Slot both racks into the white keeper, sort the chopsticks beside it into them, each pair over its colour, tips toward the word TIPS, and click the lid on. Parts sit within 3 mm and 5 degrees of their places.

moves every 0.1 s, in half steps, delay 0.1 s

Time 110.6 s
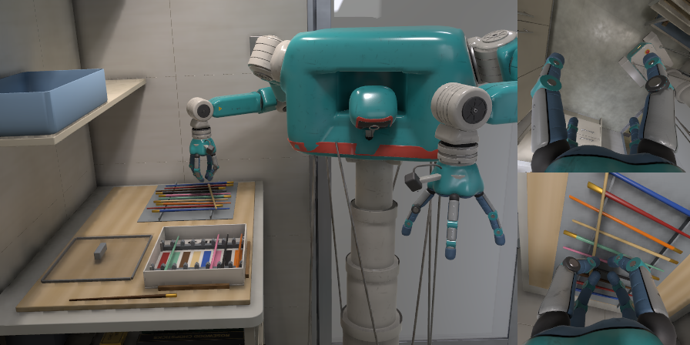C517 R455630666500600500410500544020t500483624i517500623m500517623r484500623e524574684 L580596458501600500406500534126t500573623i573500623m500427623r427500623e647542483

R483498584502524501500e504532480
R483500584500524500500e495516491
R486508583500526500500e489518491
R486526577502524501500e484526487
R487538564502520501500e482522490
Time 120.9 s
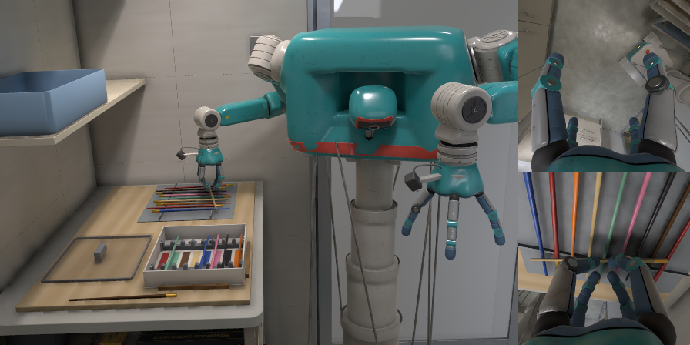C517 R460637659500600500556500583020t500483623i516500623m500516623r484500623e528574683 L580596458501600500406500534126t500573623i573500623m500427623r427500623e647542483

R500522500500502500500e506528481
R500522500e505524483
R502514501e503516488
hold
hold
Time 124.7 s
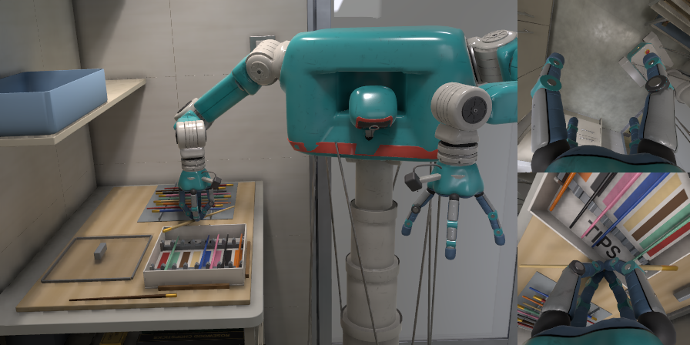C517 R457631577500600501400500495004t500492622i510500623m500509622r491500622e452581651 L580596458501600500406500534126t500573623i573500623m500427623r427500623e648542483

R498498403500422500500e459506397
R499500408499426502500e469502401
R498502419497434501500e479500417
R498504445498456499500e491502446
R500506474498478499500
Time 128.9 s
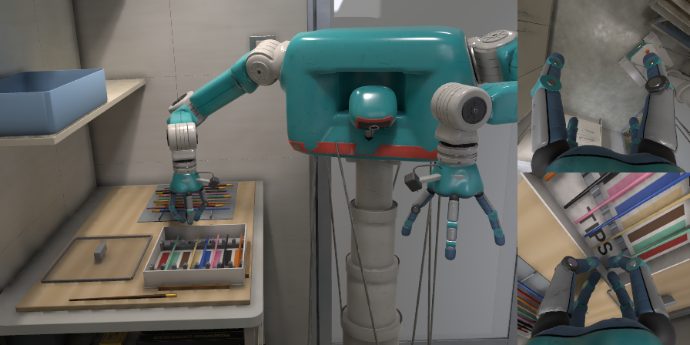C517 R452632582500600500402500482020t500483623i516500623m500517623r484500623e450575654 L580596458501600501406500534126t500573623i573500623m500427623r427500623e647542483

R480500627502570501500e592470605
R481500625502568501500e600472591
R482500623500566500500e604472578
R481512618500564500500e601484559
R483522604502556501500e599518532
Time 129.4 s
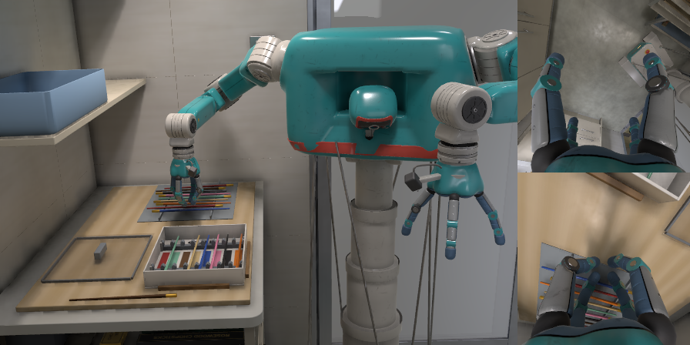C517 R446632619500600499414501551020t500483623i516500623m500517623r484500623e481566684 L580596458501600500406500534126t500573623i573500623m500427623r427500623e647542483

R489526570502538501500e571530511
R495526537502520501500e537520501
R498516514500508500500
R499504502500502500500
hold
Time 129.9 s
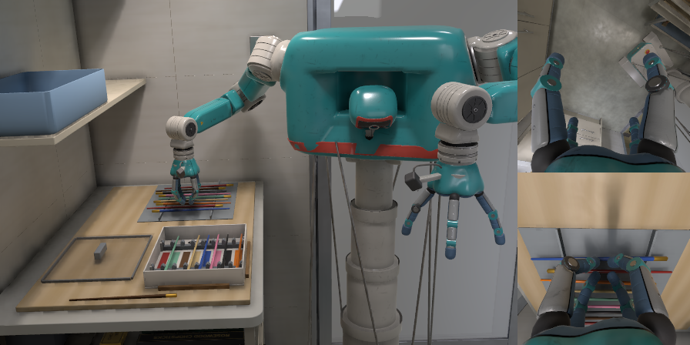C517 R444638633500600500429500571020t500483623i516500623m500517623r484500623e492570686 L580596458500600500406500534126t500573623i573500623m500427623r427500623e647542483

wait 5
R500498500
hold
hold
R498510499
R496520498
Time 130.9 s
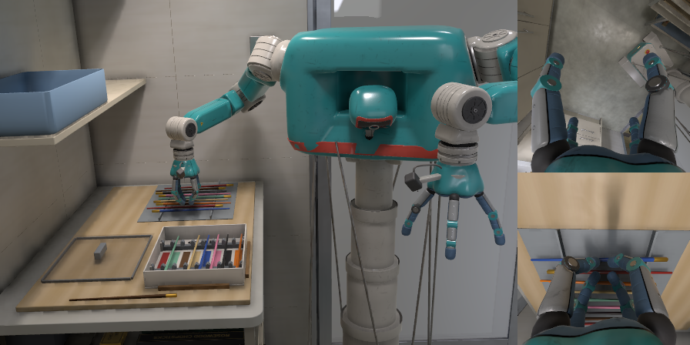C517 R444638632500600500429500571020t500483623i516500623m500517623r484500623e491570685 L580596458501600500406500534126t500573623i573500623m500427623r427500623e647542483

R497526501
R500522500t500504500i496500500m500496500r504500500
R500514500r505500500
Rt500504500i495500500m500495500
Rt500504500i495500500m500495500r505500500
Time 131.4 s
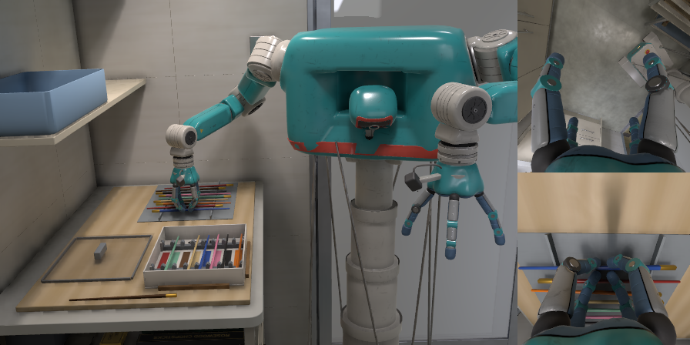C517 R444644632500600500429500571014t500486623i514500623m500514623r487500623e491573684 L580596458501600500406500534126t500573623i573500623m500427623r427500623e647542483

Rt500504500i495500500m500495500r505500500
Rt500505500i499500500m500497500r501500500
Rt500502499i496500498m500496498r504500498
Rt500505497i491500495m500491495r509500495
R501488498500498500500t500507495i486500492m500486492r514500492
R503474493500496500500t500506496i490500494m500490494r511500494
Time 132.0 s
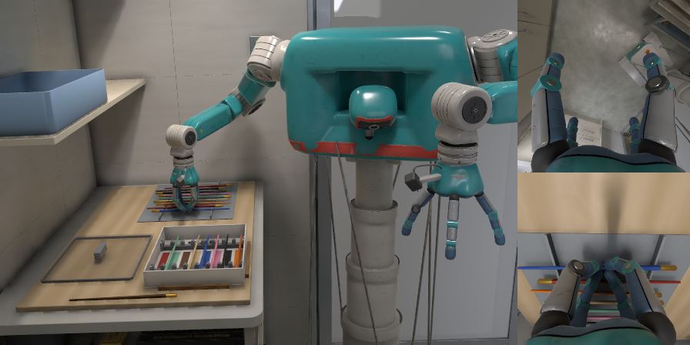C517 R444643632500600500429500570005t500491622i510500623m500509623r492500622e491572684 L580596458501600500406500534126t500573623i573500623m500427623r427500623e647542483

R508452471500484500500t500503498i492500496m500492496r507500496
R515438445500470500500t500504498i491500495m500491495r508500495
R522446418500454500500t500505497i489500494m500490494r510500494e439498480
R528464399500444500500t500506496i488500493m500489493
R531482389500438500500
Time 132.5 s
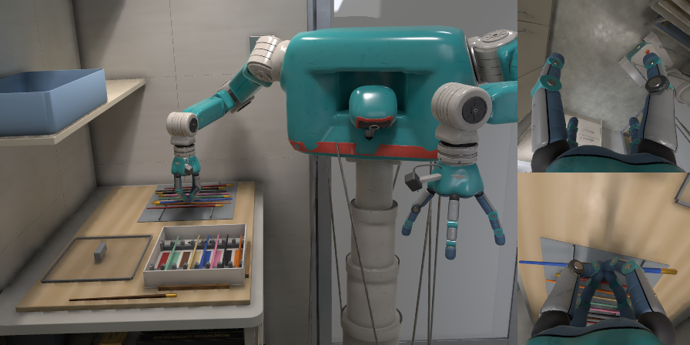C517 R447632617500600500413500549005t500491622i509500622m500509623r492500622e482570683 L580596458501600500406500534126t500573623i573500623m500427623r427500623e647542483

R531492387500438500500
R532496385498438499500e410532411
R531498387498438499500e419534400
R531498387500438500500e425532387
R530496386500438500500e437532379
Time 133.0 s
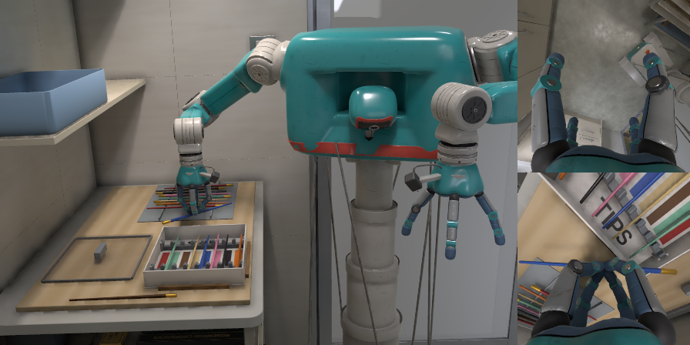C517 R457631583500600501401500485005t500491621i509500622m500509622r492500622e453578655 L580596458500600500406500534126t500573623i573500623m500427623r427500623e648542483

R530496386498438499500e451532376
R531498389498438499500e466530376
R530500395498442499500e479524382
R525502408498450499500e489518399
R515504439499466502500
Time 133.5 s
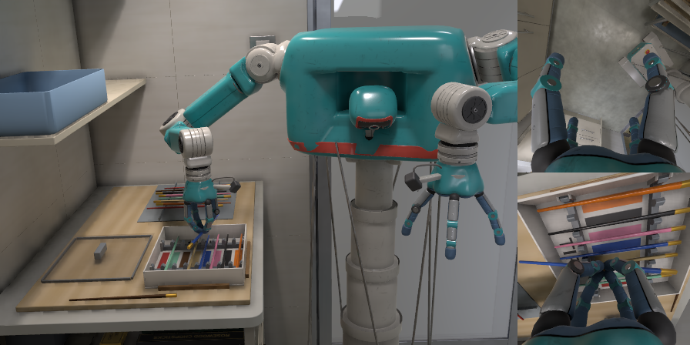C517 R463631556500600500420500439005t500491621i509500622m500509622r492500622e445584628 L580596458500600500406500534126t500573623i573500623m500427623r427500623e648542483

R509506469499482502500
R505502489
hold
R500498500498500499500
hold
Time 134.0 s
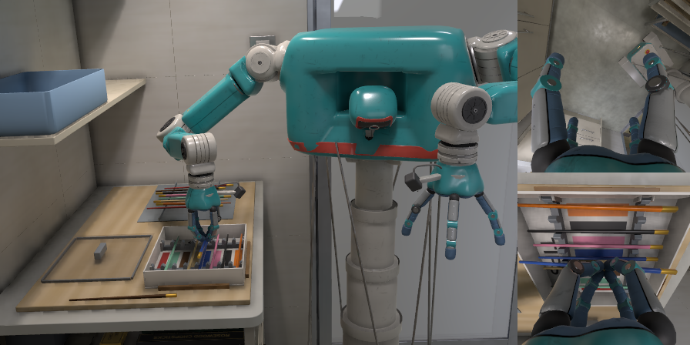C517 R465632549500600500429500430005t500491621i509500622m500509622r492500622e445586618 L580596458501600500406500534126t500573623i573500623m500427623r427500623e648542483

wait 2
R501496503
R501500503503498499500
R500508500509494500500
R498520499509494500500
R500534500
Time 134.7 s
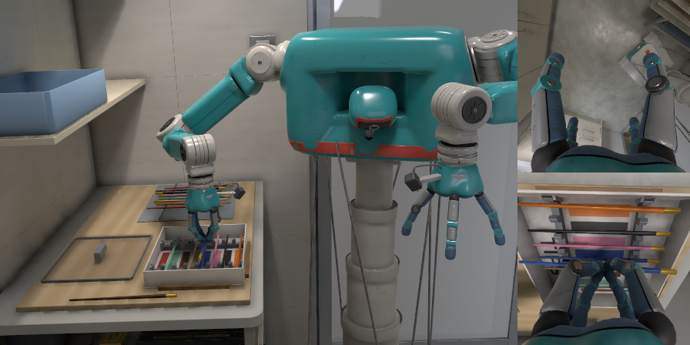C517 R465633550500600503430502428005t500491621i509500622m500509622r492500622e445586617 L580596458501600500406500534126t500573623i573500623m500427623r427500623e647542483

R500534500502500501500
R502524501
R502512501t500505497i490500494m500490494r509500494
Rt500501499i496500497m500496497r503500497
Rt500496501i502500500m500502500r497500500
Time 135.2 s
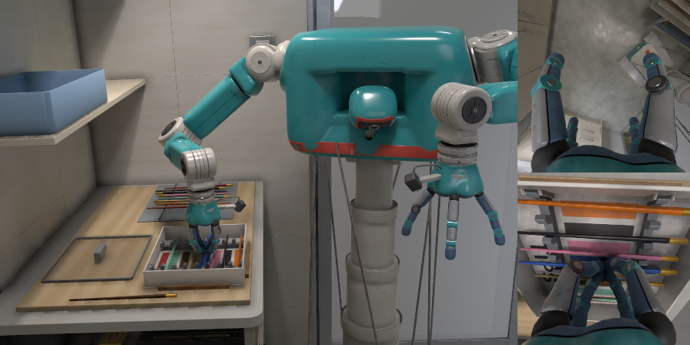C517 R465641549500600506431504428005t500491621i509500622m500509622r492500622e446588616 L580596458501600500406500534126t500573623i573500623m500427623r427500623e647542483

Rt500495502i505500501m500505501r494500502
Rt500494502i505500501m500505501r493500502
Rt500497501r496500501
hold
hold
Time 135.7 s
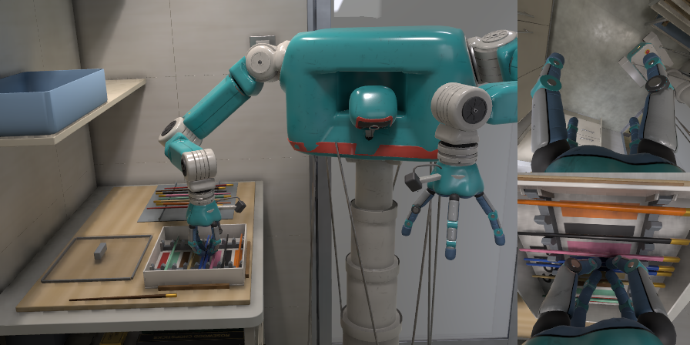C517 R465641550500600506431504428015t500486623i514500623m500514623r486500623e446588616 L580596458501600500406500534126t500573623i573500623m500427623r427500623e647542483

R498486510500502500500
R494472524500508500500t500498500i502500500m500502500r497500500e496492524
R490458554498520499500e495484557
R485452585498532499500t500498500e493470591
R482466608497542501500e503460619
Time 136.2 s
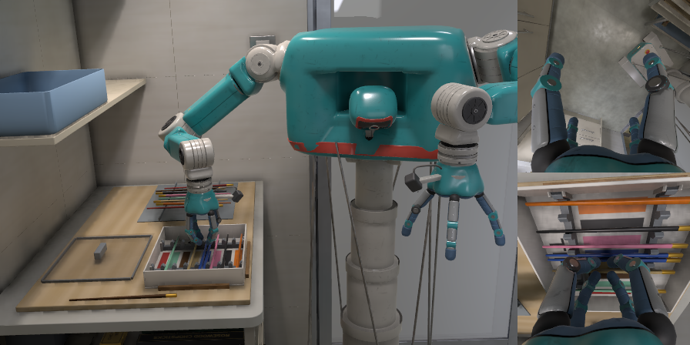C517 R463633560501600504421503438019t500484623i516500623m500516623r484500623e445584628 L580596458501600501406500534126t500573623i573500623m500427623r427500623e647542483

R480486618497546501500e519456632
R479496619497548501500e533452636
R479498619497548501500e549448633
R479500619497546501500e565446626
R478500621497546501500e582448618
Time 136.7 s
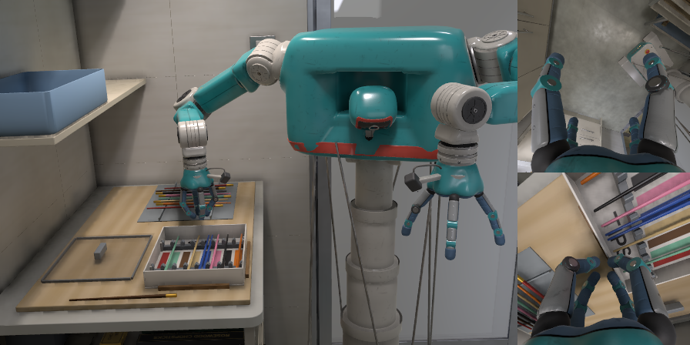C517 R458632589501600501404501473020t500483623i516500623m500516623r483500623e452574657 L580596458501600501406500534126t500573623i573500623m500427623r427500623e647542483

R478500621499548502500e593450608
R478500621500548500500e598452590
R476500620502546501500e608466577
R474498620501546503500e628502556
R474498620502546501500e642538533
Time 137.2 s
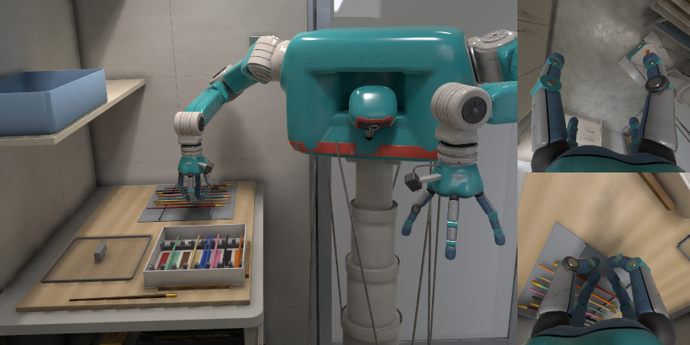C517 R451632622500600500401500517020t500483623i516500623m500516623r483500623e477561684 L580596458501600500406500534126t500573623i573500623m500427623r427500623e647542483

R476500620502546501500e637558507
R477500619502546501500e615564487
R478502617502546501500e589568471
R478514610500544500500e560558467
R482526597500538500500e534550467
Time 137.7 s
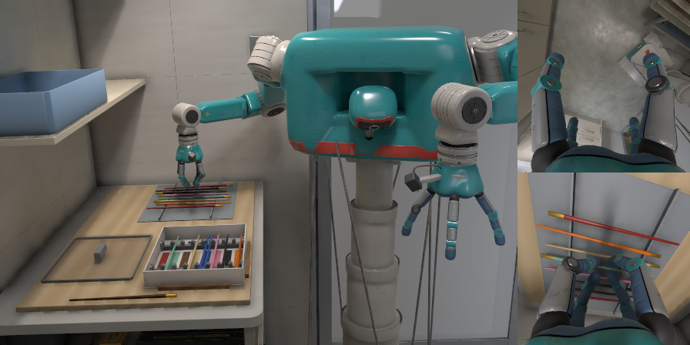C517 R446632654500600500418500558020t500483623i516500623m500516623r483500623e510575685 L580596458501600500406500534126t500573623i573500623m500427623r427500623e647542483

R487528564502524501500e515534476
R495524533502512501500e504518486
R497512512502506501500
hold
hold
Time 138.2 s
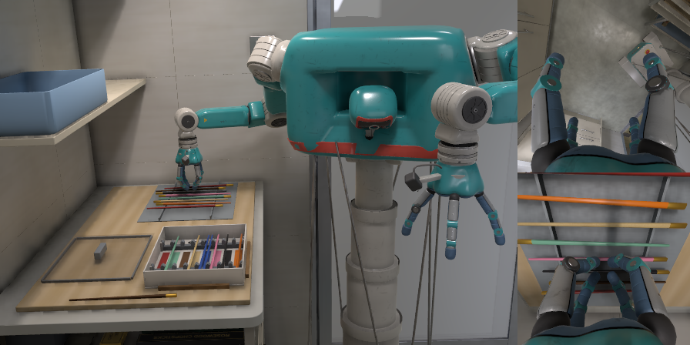C517 R444638666500600500429500571020t500483623i516500623m500516623r483500623e515582680 L580596458501600500406500534126t500573623i573500623m500427623r427500623e648542483

hold
R500508500
R501518498
R502524496
R503522499t500504500i496500500m500496500r503500500
R502512501t500505500i495500500m500495500r504500500
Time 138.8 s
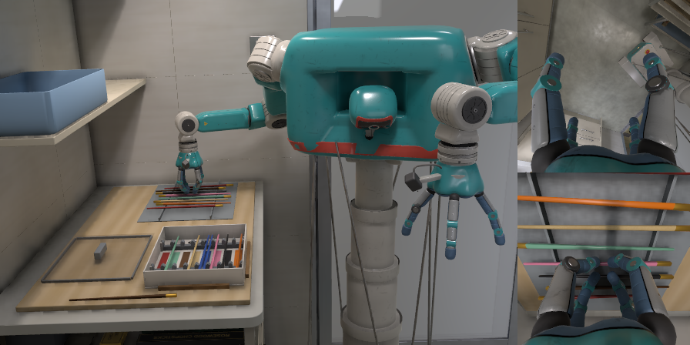C517 R444642666500600500429500570020t500483623i516500623m500516623r483500623e515584679 L580596458501600500406500534126t500573623i573500623m500427623r427500623e647542483

R500504500t500505500m500495500r504500500
Rt500505500i495500500m500495500r504500500
Rt500505500i495500500m500495500r504500500
Rt500500499i495500500m500499500r505500500
Rt500499499i500500499m500500499r505500500
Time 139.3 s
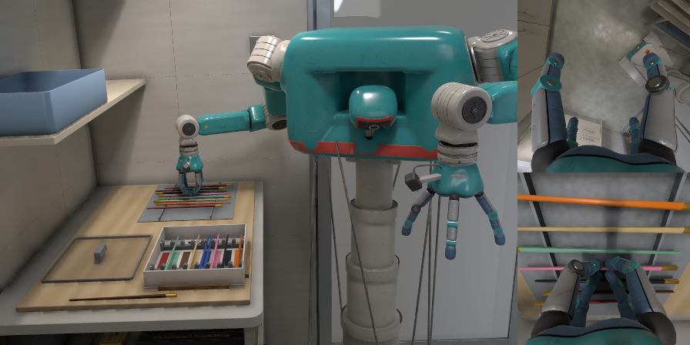C517 R444644666500600500429500570009t500489623i511500624m500512624r489500624e515584679 L580596458501600500406500534126t500573623i573500623m500427623r427500623e647542483

R499498502t500504498i495500497m500494497r504500498
R500488500t500508497i490500494m500488494r508500495
R502474496500498500500m500489495
R504452480500492500500r506500496e499490508
R511436459500484500500t500506497i489500495m500489495r508500496e498488510
R518440429500472500500t500507497i488500494m500488494r509500495e492490509
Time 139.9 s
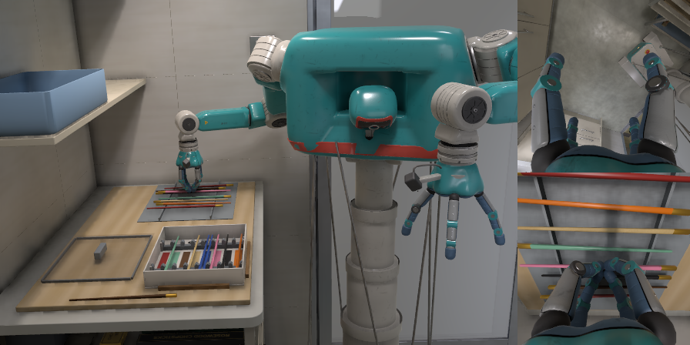C517 R444638664500600500427500569004t500492622i509500623m500509623r491500622e515583680 L580596458501600500406500534126t500573623i573500623m500427623r427500623e647542483

R524452404500464500500t500508496i487500493m500487493r510500494e481498503
R528472390498458499500i487500492m500487492e472510494
R529490388498456499500e464518487
R530498386500456500500e454526480
R528498386500456500500e435516485
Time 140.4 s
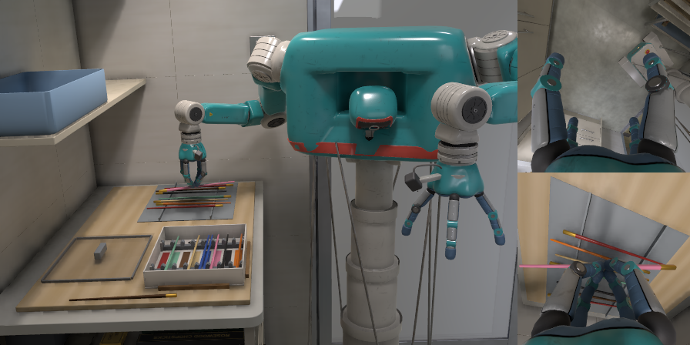C517 R450628639500600500409500540003t500492623i509500623m500509623r491500622e509583680 L580596458501600500406500534126t500573623i573500623m500427623r427500623e647542483

R528496386498456499500e409498489
R530496386498456499500e380478490
R531498389498456499500e359470474
R531498389499456497500e353476447
R530498386499456497500e359486417
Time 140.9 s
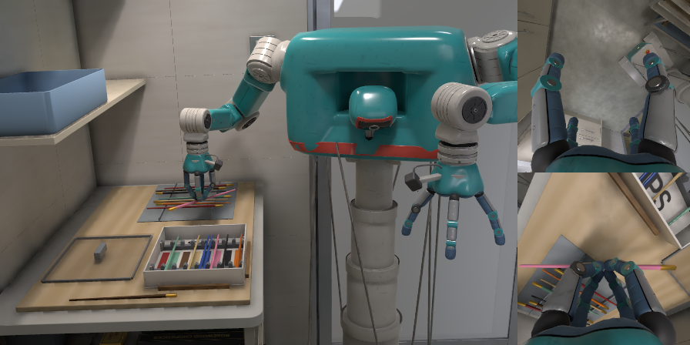C517 R458628607499600500400499499003t500492623i509500623m500509623r491500622e482582675 L580596458500600500406500534126t500573623i573500623m500427623r427500623e648542483

R529498388500456500500e377498397
R531498389500456500500e399510380
R529496388499456497500e419512371
R530496386499456497500e436512366
R529498388500456500500e450508363
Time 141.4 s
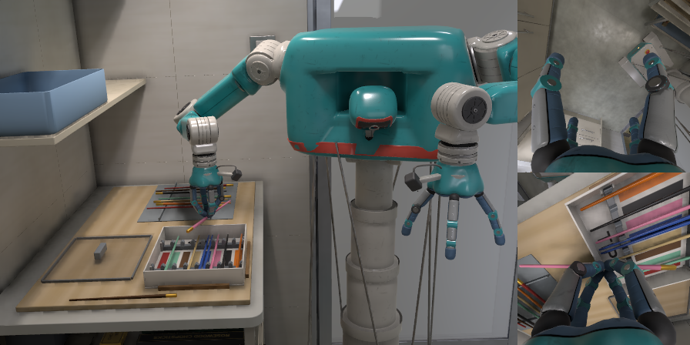C517 R465629576500600501409500459003t500492623i509500623m500509623r491500622e450582646 L580596458500600500406500534126t500573623i573500623m500427623r427500623e648542483

R525502397500460500500
R523508412498466499500
R517514442498478499500
R508516471498488499500
R504510491
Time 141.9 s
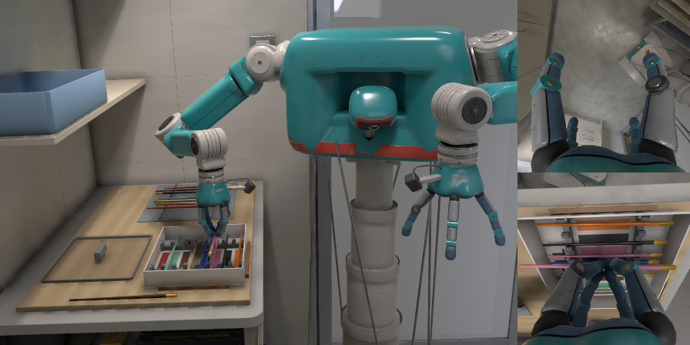C517 R471631550500600501428501431003t500492623i509500623m500509623r491500622e444586616 L580596458501600500406500534126t500573623i573500623m500427623r427500623e648542483

hold
hold
hold
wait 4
R498504504
R497514503
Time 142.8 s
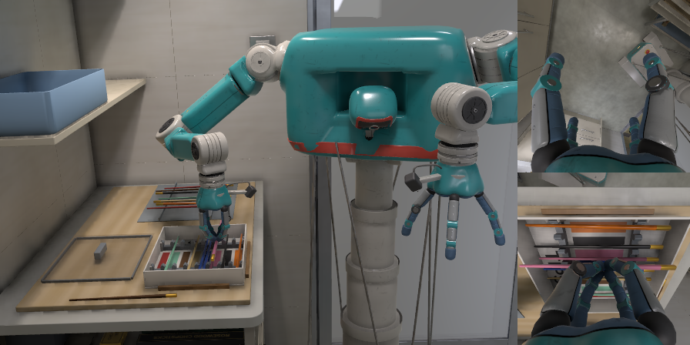C517 R471632550500600500428500430003t500492623i509500623m500509623r491500622e444586616 L580596458501600500406500534126t500573623i573500623m500427623r427500623e647542483

R499526502
R502534501
R500530500
R500520500e510512502
R501508503t500504497i491500495m500491495r507500496
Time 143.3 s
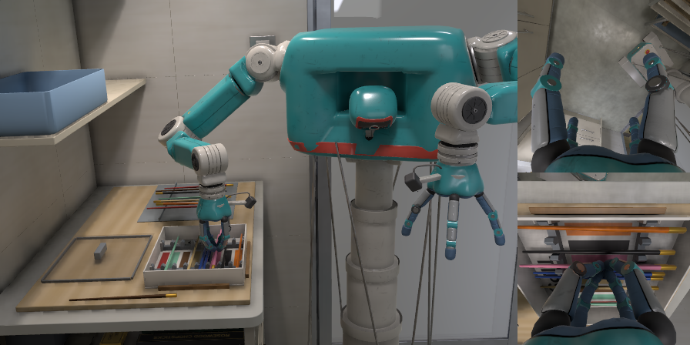C517 R471640550500600501428501430003t500492623i509500623m500509623r491500622e446589617 L580596458501600500406500534126t500573623i573500623m500427623r427500623e647542483

R501500503t500498499i499500498m500499498r500500499
Rt500494501i504500500m500505500r495500501
Rt500493501i505500500r494500501
Ri506500501m500506501
Rt500498500i503500500m500503500
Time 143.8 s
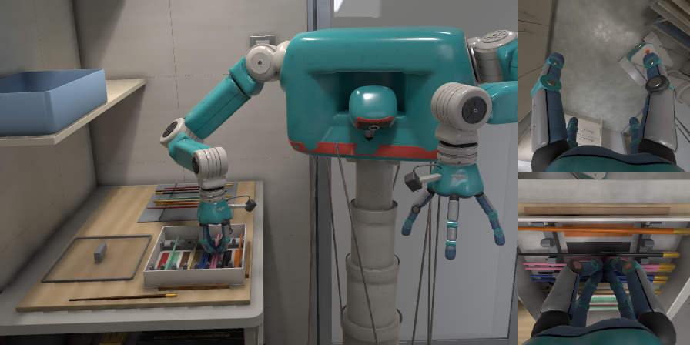C517 R471641550500600500428501430011t500488623i511500623m500512623r488500623e447589618 L580596458501600500406500534126t500573623i573500623m500427623r427500623e647542483

Ri501500500m500501500r499500500
hold
hold
R499488508500504500500
R495474522500510500500t500498500i502500500m500502500r498500500
R487460549500522500500
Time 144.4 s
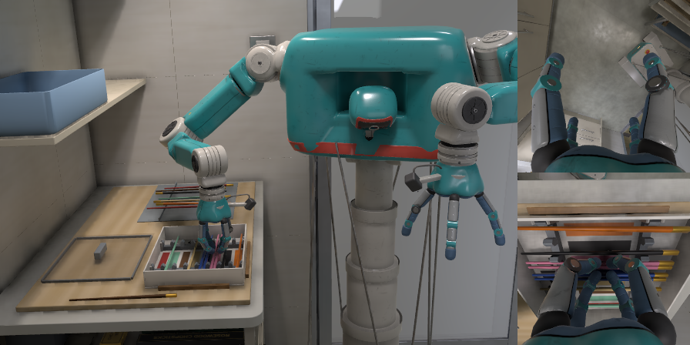C517 R470639552500600501426500433016t500485623i514500623m500515623r485500623e446588620 L580596458501600500406500534126t500573623i573500623m500427623r427500623e648542483

R480452576500536500500t500498500i502500500e492468579
R472464599500546500500e501462607
R470484609500552500500e514456624
R471496612501554498500e528452627
R469498613500554500500e541448627
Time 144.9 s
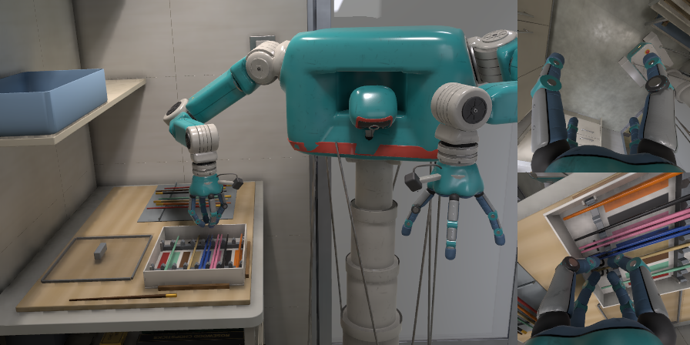C517 R464632574500600500406500465019t500484623i516500623m500516623r484500623e446579641 L580596458501600500406500534126t500573623i573500623m500427623r427500623e647542483

R469500613500552500500e554446622
R469500613500554500500e568448614
R469498611502554501500e579452604
R469498613502554501500e589456591
R469500613502552501500e594460580
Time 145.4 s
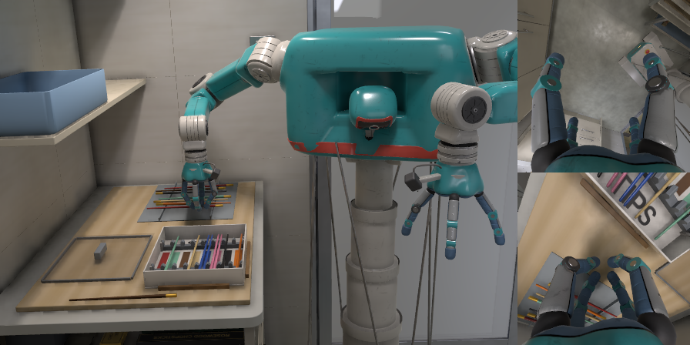C517 R455632608500600500402500519020t500483623i516500623m500516623r484500623e467563678 L580596458501600500406500534126t500573623i573500623m500427623r427500623e647542483

R467500612500552500500e615494563
R465498611500552500500e634534543
R467502612502554501500e634560517
R471514603502550501500e612570492
R476526586502540501500e582570477
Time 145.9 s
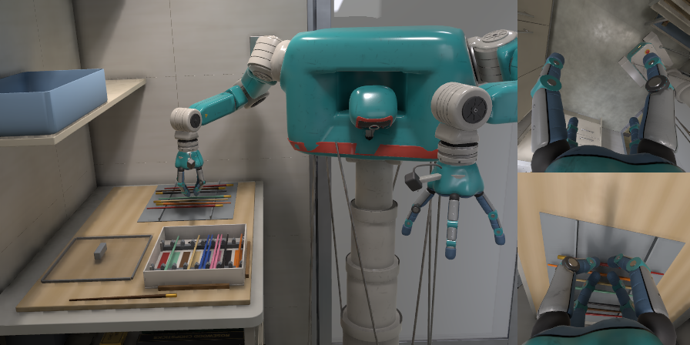C517 R447633638500600499423500563020t500483623i516500623m500516623r484500623e500571687 L580596458500600500406500534126t500573623i573500623m500427623r427500623e647542483

R484530556502528501500e553558473
R492524529502514501500e523534482
Re508512492
R498502504
R500498500500500500500
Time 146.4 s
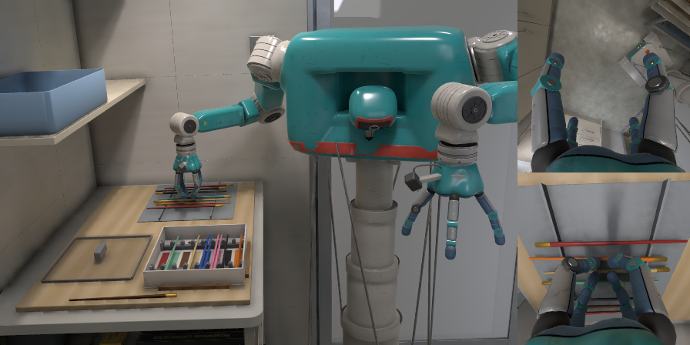C517 R444638646500600500432500573020t500483623i516500623m500516623r484500623e507579683 L580596458500600500406500534126t500573623i573500623m500427623r427500623e648542483

hold
R501500498
R501510498
R502520496
R502524496
R501522498500502500500t500504500i496500500m500496500r504500500
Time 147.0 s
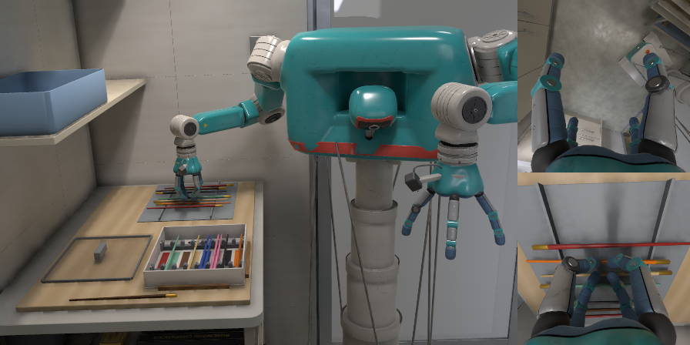C517 R445641646500600500432500573020t500483623i516500623m500516623r484500623e507581682 L580596458501600500406500534126t500573623i573500623m500427623r427500623e648542483

R500514500t500505500m500495500
Rt500505500i495500500r505500500
Rt500505500i495500500m500495500r505500500
Rt500505500i495500500m500495500r505500500
Rt500501499i498500499m500498499r502500499
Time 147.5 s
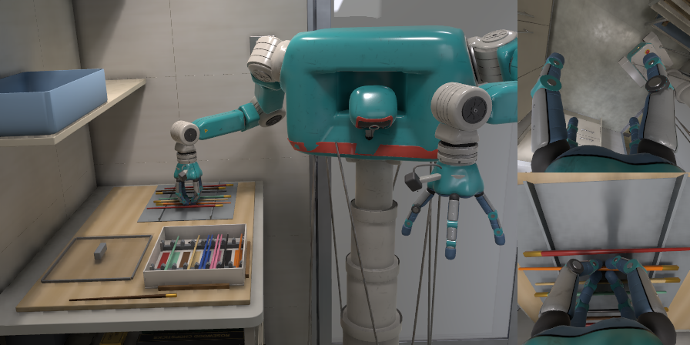C517 R445644646500600500433500574010t500489624i512500624m500512624r488500624e507581681 L580596458501600500406500534126t500573623i573500623m500427623r427500623e647542483

Rt500504497i494500496m500493496r507500496
R500498500t500507495i489500493m500488493r511500493
R501488498500498500500t500509495i487500492m500487492r513500492
R504472491500494500500t500504498i494500497m500494497r505500497
R514450469500484500500i493500496m500493496r506500497e492488508
R523436442500472500500t500505498i491500496m500492496r508500496e482490507
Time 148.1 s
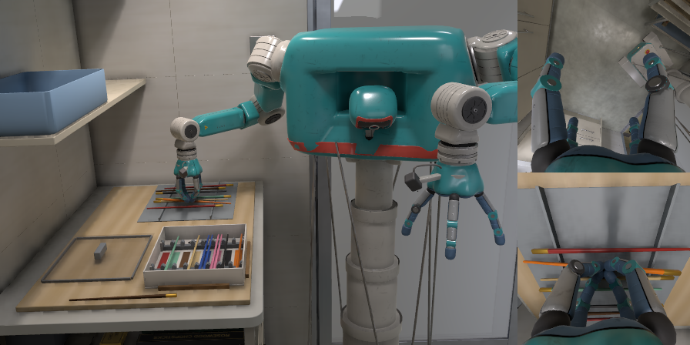C517 R446638642500600500429500570004t500491622i510500622m500509622r491500622e506580682 L580596458501600500406500534126t500573623i573500623m500427623r427500623e647542483

R533446414500458500500t500506497i490500494m500490494r509500495e465498500
R541468396500450500500e448510489
R545484386498446499500e437522475
R546492385498444499500e427532462
R544496384498444499500e401518457
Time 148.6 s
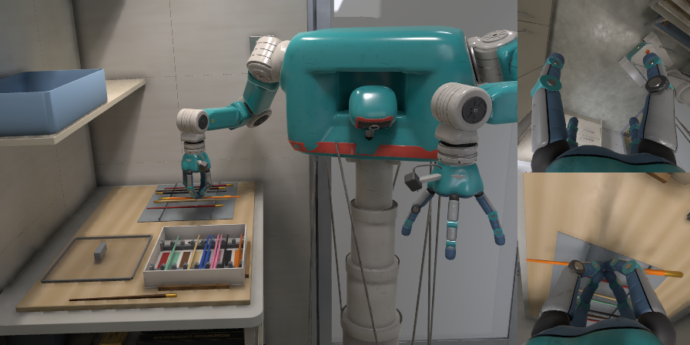C517 R456631615500600500405500531004t500492622i510500622m500509622r491500622e491583678 L580596458501600500406500534126t500573623i573500623m500427623r427500623e648542483

R545498386496444498500e374494450
R544498388494444493500e381502433
R543496390490446489500e413526414
R545496386487446484500e434540402
R542498387487446479500e445540396
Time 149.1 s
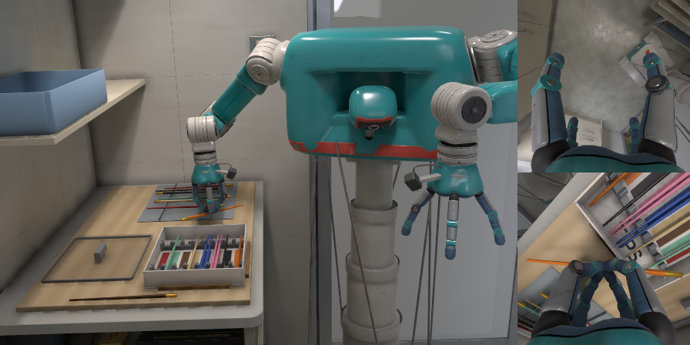C517 R468631583508600495402507479004t500492622i510500622m500509622r491500622e464588657 L580596458500600500406500534126t500573623i573500623m500427623r427500623e648542483

R543498386488444477500e435520384
R541498389491446476500e439510380
R536498396494448478500e461516379
R533502408495454481500e486522387
R525506437497470486500
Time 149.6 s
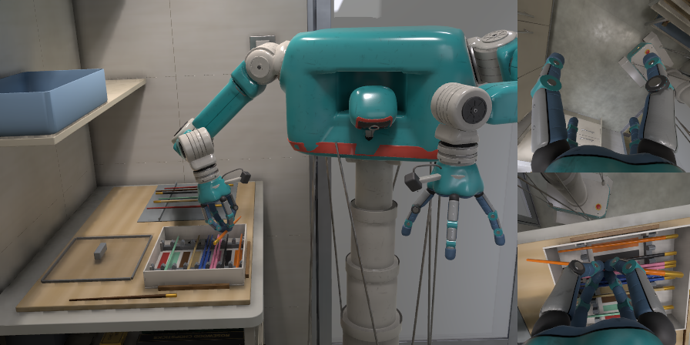C517 R478631556529596497425521438004t500492622i510500622m500509622r491500622e452592631 L580596458501600500406500534126t500573623i573500623m500427623r427500623e648542483

R514506469499484493500
R505502489499494497500
R501500498
hold
hold
R502496501506494501500e486488483
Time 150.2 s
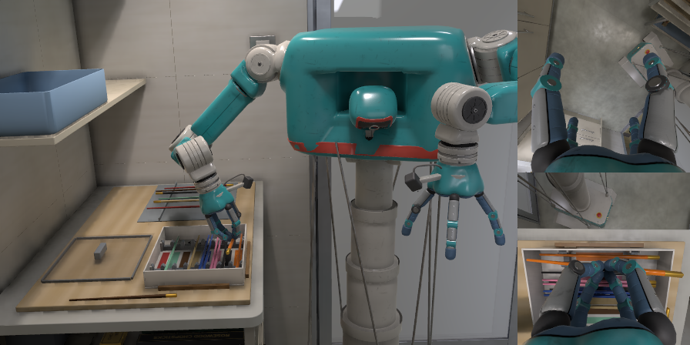C517 R481633550534594500433525430004t500492622i510500622m500509622r491500622e452594620 L580596458501600500406500534126t500573623i573500623m500427623r427500623e648542483

R504498502515490500500e475478467
R502506501515492500500
R502518501509494500500
R502530501
R502538501
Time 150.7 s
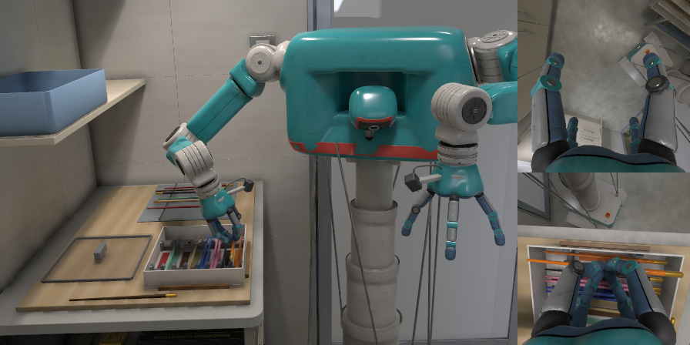C517 R481635550534593511437531429004t500492622i510500622m500509622r491500622e449592614 L580596458501600500406500534126t500573623i573500623m500427623r427500623e647542483

R502532501
R502520501i489500494m500490494r510500494
R502508501t500503498i493500496m500493496r506500496
Rt500498500i499500499m500500499r500500499
Rt500495501i504500501m500505501r495500501
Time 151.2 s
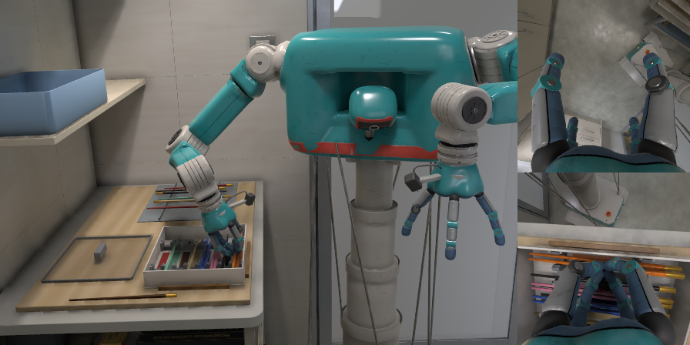C517 R481642550534593511438532428004t500492622i510500622m500509622r491500622e451594615 L580596458501600500406500534126t500573623i573500623m500427623r427500623e647542483

R499498502t500494501i505500501m500505501r494500501
Rm500505501r495500502
hold
hold
hold
